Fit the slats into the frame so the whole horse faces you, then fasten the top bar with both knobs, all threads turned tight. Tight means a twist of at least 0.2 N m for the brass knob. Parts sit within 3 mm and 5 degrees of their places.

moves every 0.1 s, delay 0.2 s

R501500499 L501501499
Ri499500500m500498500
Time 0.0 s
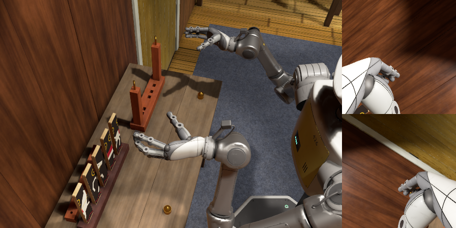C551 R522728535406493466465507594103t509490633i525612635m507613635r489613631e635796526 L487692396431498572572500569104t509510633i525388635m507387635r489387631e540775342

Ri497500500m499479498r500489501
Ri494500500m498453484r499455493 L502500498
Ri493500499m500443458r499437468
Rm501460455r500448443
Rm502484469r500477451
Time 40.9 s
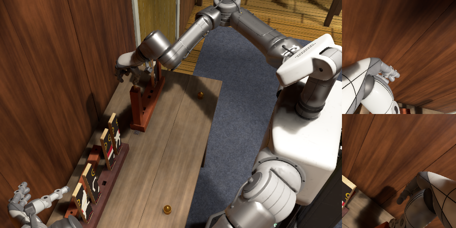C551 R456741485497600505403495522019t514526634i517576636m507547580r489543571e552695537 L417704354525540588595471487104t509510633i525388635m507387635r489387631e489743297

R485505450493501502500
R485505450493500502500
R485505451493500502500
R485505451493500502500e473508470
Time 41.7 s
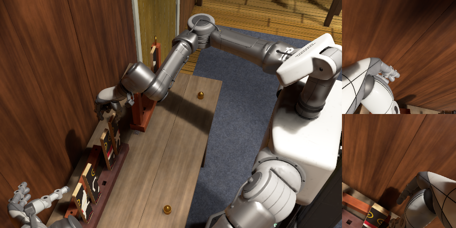C551 R442745441493599486403496524019t514526634i517576636m507547580r489543571e528704514 L417704354525540588595471487104t509510633i525388635m507387635r489387631e489743297

R485504451493501502500
R485505451493501503500
R485506450493500503500e483509460
R485505451493500502500e485506460
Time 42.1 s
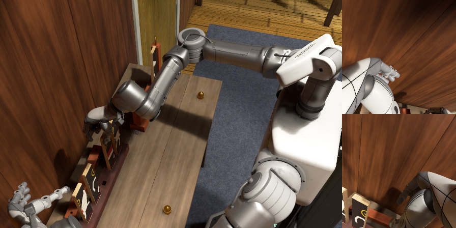C551 R435747420490597476403497526019t514526634i517576636m507547580r489543571e519709499 L417704354525540588595471487104t509510633i525388635m507387635r489387631e489743297

R484505451493501502500e487508457
R485505452493501503500e489508457
R486507455493500503500e492507460
R488511461494500503500
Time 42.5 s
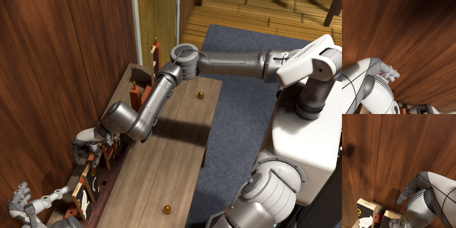C551 R427749398488594467404497526019t514526634i517576636m507547580r489543571e513712482 L417704354525540588595471487104t509510633i525388635m507387635r489387631e489743297

R492517473
R496523485498501501500
R499524495
R501521500499500501500
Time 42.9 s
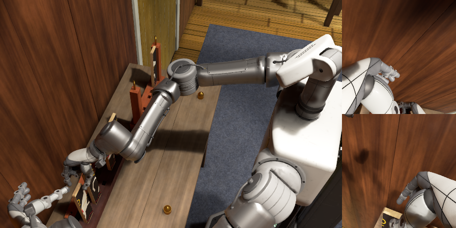C551 R423755383486591461404497527019t514526634i517576636m507547580r489543571e510716467 L417704354525540588595471487104t509510633i525388635m507387635r489387631e489743297

R501512502
hold
hold
hold
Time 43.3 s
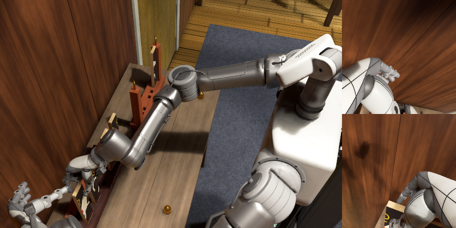C551 R422762382486591460404497527019t514526634i517576636m507547580r489543571e512722465 L417704354525540588595471487104t509510633i525388635m507387635r489387631e489743297

hold
hold
R502499502
hold
hold
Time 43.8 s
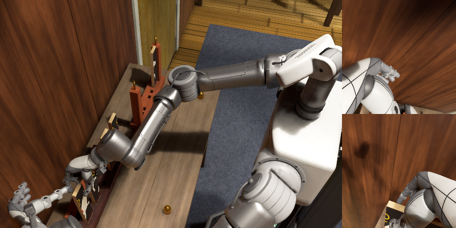C551 R422762382486591460404497527019t514526634i517576636m507547580r489543571e512722465 L417704354525540588595471487104t509510633i525388635m507387635r489387631e489743297

hold
R501502501
Rt500501500i499498500
R502502501t501504500i500494500
hold
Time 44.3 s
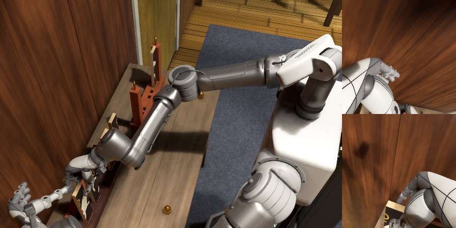C551 R422762382486591460404497527019t514526634i517576636m507547580r489543571e512722465 L417704354525540588595471487104t509510633i525388635m507387635r489387631e489743297

Rt501504500i500494499
R501500500t501503500i500494499
Rt500503500i500495500
Rt500503500
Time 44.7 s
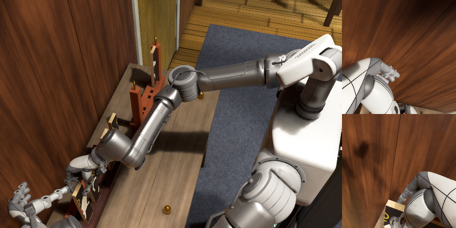C551 R422762382486591460404497527012t515530634i517570635m507547580r489543571e512722465 L417704354525540588595471487104t509510633i525388635m507387635r489387631e489743297

Rt500503500i500496500
Rt501504500i501495500
Rt501504500i501495500
Rt501504500i501495500
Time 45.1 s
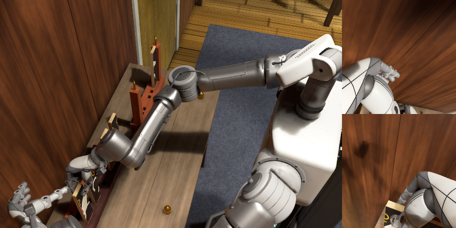C551 R422762382486591460404497527005t516534634i517564635m507547580r489543571e512722465 L417704354525540588595471487104t509510633i525388635m507387635r489387631e489743297

Rt501507498i501492497m500500499
Rt502523491i504477489m500500497r500500497
Rt504537482i507465479m500500496
R502499501t505540479i508463477r500500497
R502495501t505540479i508462477m500500497r500500497
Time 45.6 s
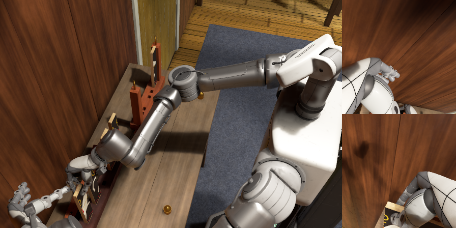C551 R422762382486591460404497527001t516536634i517561635m507547579r489544571e512722465 L417704354525540588595471487104t509510633i525388635m507387635r489387631e489743297

R502491501t505539479m500500497r500500497
R502485500t505539480m500500497r500500497e497487500
R502481501t505538480m500500497r500501497e496484501
R501480501t505538480m500500497r500501497
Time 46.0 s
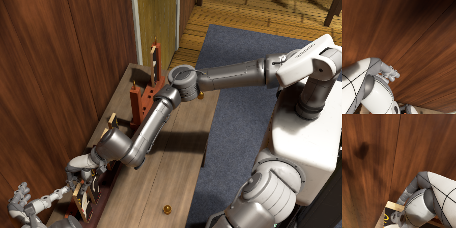C551 R422761382486591460404496527000t517538633i518561635m507547575r489544566e511722465 L417704354525540588595471487104t509510633i525388635m507387635r489387631e489743297

R503482500t505539480m500500497r500501497
R510489499t505539480m500500497
R518494499t505538480m500500497r500501498
R529497499t505538480m500501498
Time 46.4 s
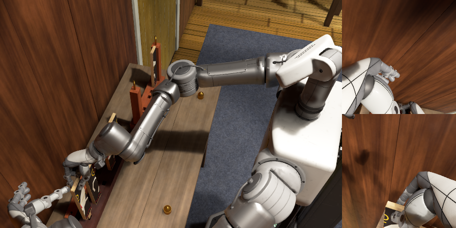C551 R422753382486591460404497527000t517538633i518561635m507547571r489545562e510716466 L417704354525540588595471487104t509510633i525388635m507387635r489387631e489743297

R537497501t505538480m500501498r500502499e504503518
R538498516t505539480e507503530
R533499534t505538480e511503542
R527500546t505538480e514504546
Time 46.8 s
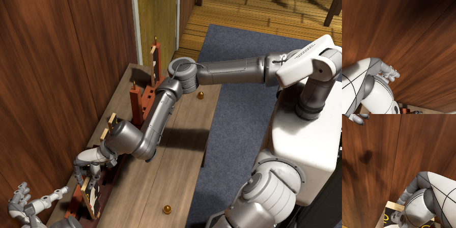C551 R433751382485591460404496527001t517538633i518561635m507548568r489546560e511718472 L417704354525540588595471486104t509510633i525388635m507387635r489387631e489743297

R523501550t505538480e517503547
R520501552t505538480e520500548
R519501552t505538480e523500547
R520500552t505538480e526499546
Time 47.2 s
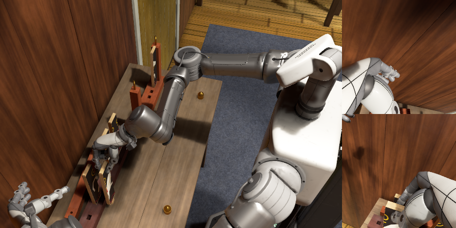C551 R444750398485590460404496527001t517538633i518561635m507549568r489547560e517720491 L417704354525540588595471486104t509510633i525388635m507387635r489387631e489743297

R520501552t505538480e528498544
R520501552t505538480e531496544
R520501553t505538480e534497542
R519500552t505538480e536494540
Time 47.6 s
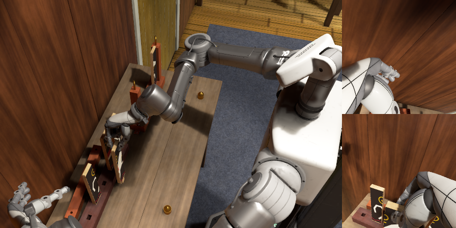C551 R452750420485590460404496527001t517538633i518561635m507549568r489547560e528721510 L417704354525540588595471486104t509510633i525388635m507387635r489387631e489743297

R520501552t505538480e537492537
R520501551t505538480e539491535
R520500551t505538480e541489533
R519500552t505538480e543487531
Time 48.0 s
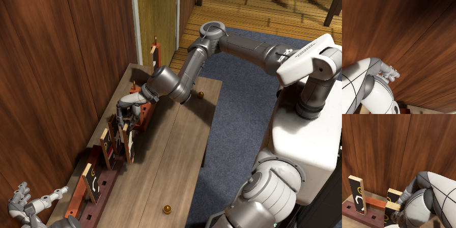C551 R459750442485591460404496527001t517538633i518561635m507549568r489547560e544720527 L417704354525540588595471486104t509510633i525388635m507387635r489387631e489743297

R519501552t505538480e544486528
R520501552t505538480e545484525
R519501552t505538480e545483522
R518500552t505538480e543482518
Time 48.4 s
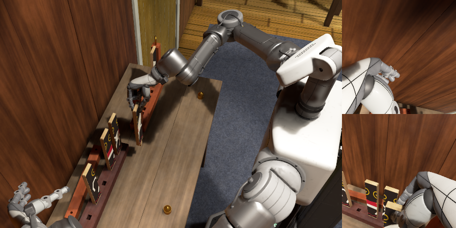C551 R467750463485591460404496527001t517538633i518561635m507549568r489547560e562716540 L417704354525540588595471486104t509510633i525388635m507387635r489387631e489743297

R518501551t505538480e542481515
R517502551t505538480e540480512
R516501551t505538480e536477509
R516501552t505538480
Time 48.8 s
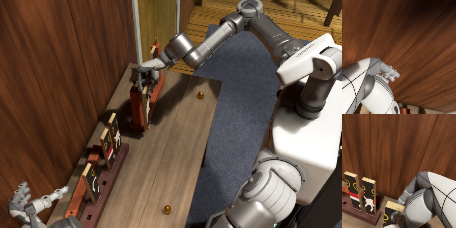C551 R474751485486591460404496527001t517538633i518561635m507549568r489547560e581709549 L417704354525540588595471486104t509510633i525388635m507387635r489387631e489743297

R516502552t505538480
R514502551t505538480
R511502548t505538480
R505501542t505538480
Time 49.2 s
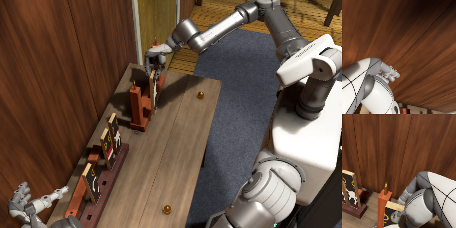C551 R480751507486591460404496527001t517538633i518561635m507549568r489547560e596700552 L417703354525540588595471487104t509510633i525388635m507387635r489387631e489743297

R498502536501500501500t505538480
R492503532501500502500t505538480
R489503529t505538480
R488502527501501502500t505538480
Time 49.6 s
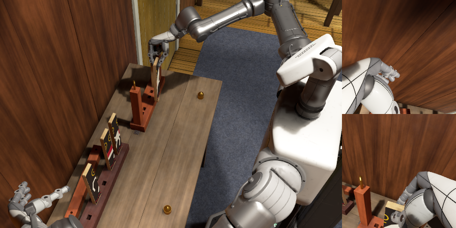C551 R482752525485590460404496527001t517538633i518561635m507549568r489547560e602696552 L417703354525540588595472487104t509510633i525388635m507387635r489387631e489743297

R489502523t505538480e487499499
R492502517t505538480e489500500
R495501511501500501500t505538480e492502500 Le499495502
R498501507t505538480
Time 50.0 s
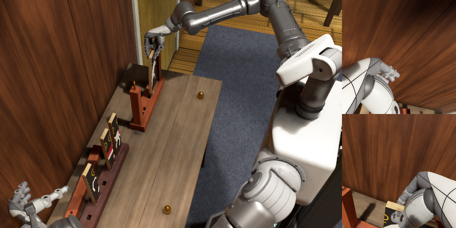C551 R477753537483590461404493527001t517538633i518561635m507549568r489547560e598696552 L417704354525540588595472487104t509510633i525388635m507387635r489387631e489744297

R499502505t505538480
Rt505538480i508461476
Rt505538480
Rt505538480
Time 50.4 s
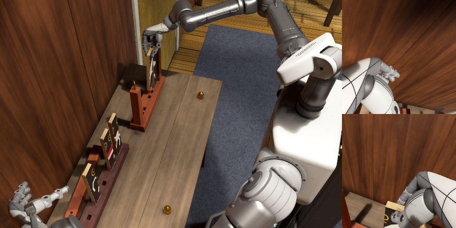C551 R475753541482590461404493527001t517538633i518561635m507549568r489547560e597697552 L417704354525540588595471487104t509510633i525388635m507387635r489387631e489743297

Rt505538480
Rt505538480
Rt505538480
R501501499t505538480
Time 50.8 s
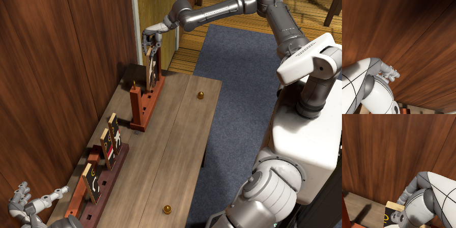C551 R475753541482590461404493527001t517538633i518561635m507549568r489547560e596697552 L417704354525540588595471487104t509510633i525388635m507387635r489387631e489743297

R501501498t505538480
Rt505538480
Rt504538480
Rt504538480
